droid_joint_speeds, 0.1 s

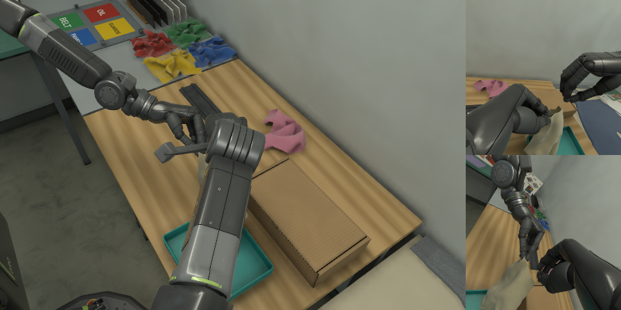R joints 129 40 -110 90 -45 49 155, 520 -82 294, 9 19 -98, 42 88 21, 0, tips 15 42 122, 21 57 125, 4 57 125, -13 58 122, -28 58 110. L joints 145 24 -144 113 153 10 46, 507 -23 253, 0 -82 -57, -100 3 -4, 0, tips 15 -43 124, 21 -51 126, 4 -46 124, -13 -47 122, -27 -49 109. Torso joints 257. Base. Camera 286 -503 841, 35 55 -76, 84 -54 0

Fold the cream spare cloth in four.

[-0.01, 0.03, 0.02, 0.01, 0.01, -0.02, -0.02, 0.85, 0.000, 0.000, 0.000, 0.002, 0.016, -0.002, 0.001, 0.011, -0.002, 0.000, 0.018, -0.001, 0.000, 0.018, 0.000, -0.23, 0.23, 0.27, -0.14, -0.25, -0.32, -0.11, 1.00, 0.000, 0.000, 0.000, 0.000, 0.000, 0.000, 0.000, 0.000, 0.000, 0.000, 0.000, 0.000, 0.000, 0.000, 0.000, 0.000, 0.000, 0.000, 0.00]
